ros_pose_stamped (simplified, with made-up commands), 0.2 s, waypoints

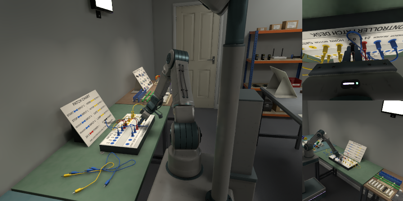R 418 -402 77, 59 3 -81, -5 100 0, 11. Base. Camera -12 678 639, 28 -90 -32, -96 -28 -5
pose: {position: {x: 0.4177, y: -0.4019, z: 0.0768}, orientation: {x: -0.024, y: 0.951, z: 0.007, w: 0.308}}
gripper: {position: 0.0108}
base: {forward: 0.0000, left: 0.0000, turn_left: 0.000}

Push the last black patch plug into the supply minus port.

pose: {position: {x: 0.4177, y: -0.4019, z: 0.0632}, orientation: {x: -0.024, y: 0.952, z: 0.007, w: 0.306}}
gripper: {position: 0.0000}
